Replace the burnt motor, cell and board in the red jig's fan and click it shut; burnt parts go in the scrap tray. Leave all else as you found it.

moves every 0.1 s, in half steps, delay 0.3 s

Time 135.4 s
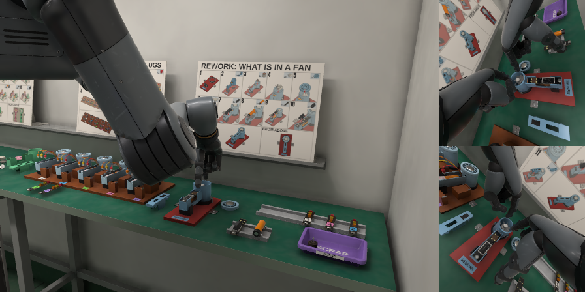C513 R491577465497599487525514596071t517487622i529604624m506544575r487540567e478526359 L469576486486599498405486473000t535423594i530390621m506460565r487462559e377494522

hold
R500500500500498500500t500503501i500499500 L496498499
R498500500500494500500t500513502i499494501 L478496495501494496500
R496502499502488500500t500517500i499489500 L457494490501488494500e462488497
R492502501502480500500t500515496i499491499 L433490485503482490500e445484491
R490504501504476499500t500512490 L420488481504478488500e433482485
R492506501504472499500t500512486i499493492 L420488481504478488500
R490506501504468501500t500511489i499489485 L426490482505480491500
R490506501504466501500t500510494i499489486 L441492486505484493500
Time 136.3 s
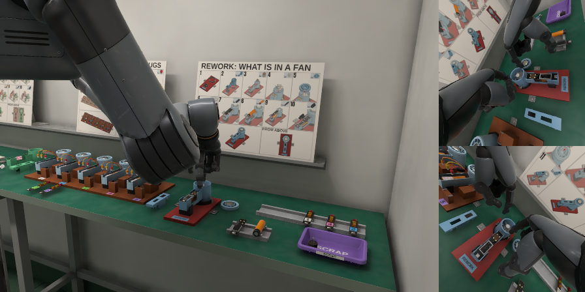C513 R489577466498599488514512598045t517506621i528590625m506544575r487540567e480525359 L458575484492600498408492463000t535423594i530390621m506460565r487462559e365491520

R490508501504464501500t500508498i499490492 L457494490503488494500
R490508501504464503500t500502499i500501500 L476498495500492498500
R490506501504466503500t500505499i500498499m500500499r500501499
R490506503504466503500t500501500i500495499m500501500r500501500
R490506503504466503500t500496500i500498498m500500499 L500500500
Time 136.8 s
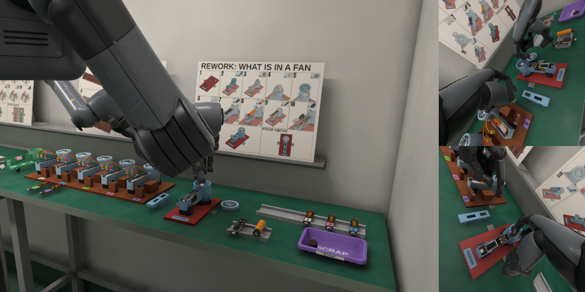C513 R487579466502600492483509598021t517522608i526575610m506544575r487540567e486521359 L442572480500600501414501449000t535423594i530390621m506460565r487462559e354487516

R490506501504466503500t500500499i499495498m500500498r500500498
R488506500504466503500t500499500i500499500m500500501r500499500e522478515
R490506501504464503500t500501500i500497500m500500501
R492506501504466503500i500499501r500500501
R490508503504466503500t500501500i500499500
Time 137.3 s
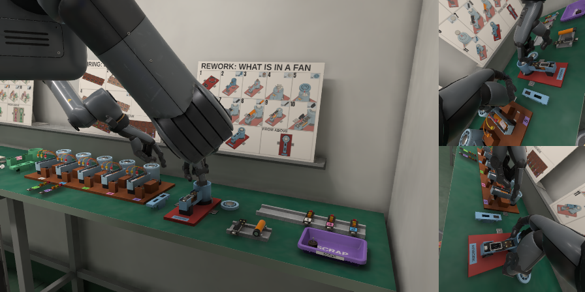C513 R484581467503600496452505588020t517522607i526571608m506544573r487541566e492517362 L442572480500600501414500448000t535423594i530390621m506460565r487462559e354487516

R490508503504466503500t501504499i500497499m500500498r500501498
R492514501501472504500t500501500i500500501m500500501r500500501
R494524499502478502500i500501500m500500501r500500501
R496532499502486502500
R498534500
